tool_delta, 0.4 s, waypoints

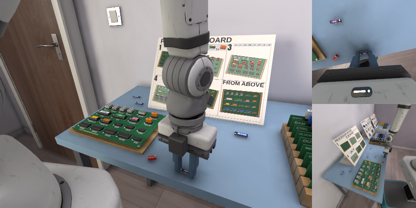R 50 308 282, 0 100 -1, 81 0 -58, 26. Base. Camera 324, -3 44 90, 100 6 0

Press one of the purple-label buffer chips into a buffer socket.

R500499496500500500475
